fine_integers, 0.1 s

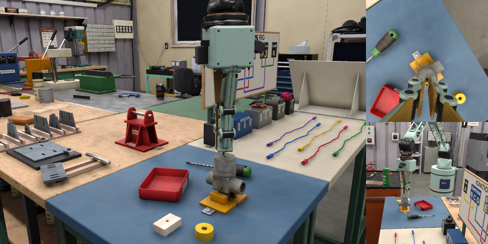R 811 -490 149, 0 0 -100, -65 -76 0, 7. Camera 273 -836 359, 73 63 -25, 65 -76 -1
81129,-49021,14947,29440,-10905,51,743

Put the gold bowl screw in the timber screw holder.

78393,-48602,15147,29397,-11037,54,528
